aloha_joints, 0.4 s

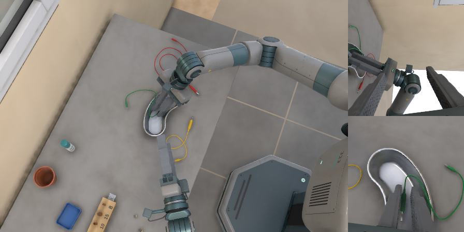R joints 49 29 -44 99 -118 82 -12, 683 -91 880, 27 47 -84, 86 -50 0, 19. L joints 29 36 -24 130 -118 46 96, 591 59 1094, 54 -83 -10, 18 0 98, 80. Torso joints 700. Camera 481 262 2119, 11 -27 -96, -93 -38 0
[0.510, 0.622, -0.419, 2.274, -2.051, 0.796, 1.680, 0.63, 0.852, 0.500, -0.760, 1.726, -2.067, 1.435, -0.201, 0.14, 0.700]

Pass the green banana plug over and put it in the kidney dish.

[0.510, 0.622, -0.418, 2.274, -2.051, 0.796, 1.680, 0.63, 0.924, 0.569, -0.690, 1.837, -1.959, 1.560, -0.135, 0.30, 0.700]
